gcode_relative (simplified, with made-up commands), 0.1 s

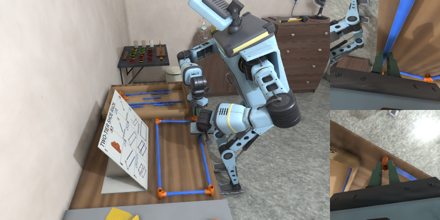R 327 172 53, -1 -2 -100, -70 72 -1, 15. L 334 331 32, -1 -51 -86, 100 -3 0, 11. Base. Camera 514 1191 770, 0 -83 -55, -100 3 -3

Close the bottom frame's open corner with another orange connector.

T1 G91 G1 X0.1 Y1.7 Z0.0 A0.0 B0.0 C0.0 S0.4
T2 G91 G1 X0.0 Y0.0 Z0.0 A0.0 B0.0 C0.0 S0.4
